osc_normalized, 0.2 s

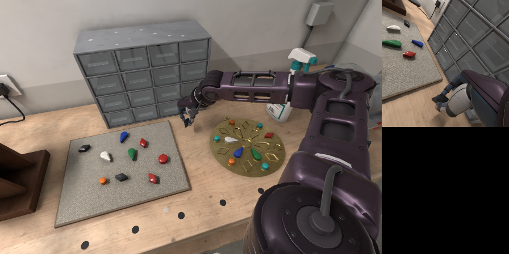R 465 -368 947, -2 1 -100, 100 8 -2, 8, tips 13 23 104, 13 50 105, 5 38 53, -8 35 48, -18 34 43. Base. Head -43 46. Camera 109 -58 1406, 51 -47 -72, -68 -73 0

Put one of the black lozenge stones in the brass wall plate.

[-0.139, -0.233, 0.005, -0.001, -0.003, 0.029, 1.00, 0.000, 0.000, 0.000, 0.000, 0.000, 0.000, 0.000, 0.000, 0.000, 0.000, 0.000, 0.000, 0.000, 0.000, 0.000, 0.000, 0.000, 0.000, 0.000, 0.000]
